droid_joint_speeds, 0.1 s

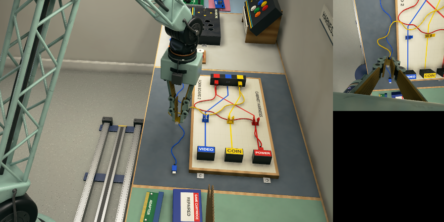R joints 41 24 115 0 43 -28, 515 -420 115, -2 1 -100, -21 -98 -1, 14. Torso joints 17. Base. Camera -484 -444 978, 76 5 -65, 8 -100 1

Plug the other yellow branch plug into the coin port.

[0.00, 0.26, -0.51, 0.08, 0.23, -0.45, 1.00, 0.000, 0.000, 0.000, 0.00]
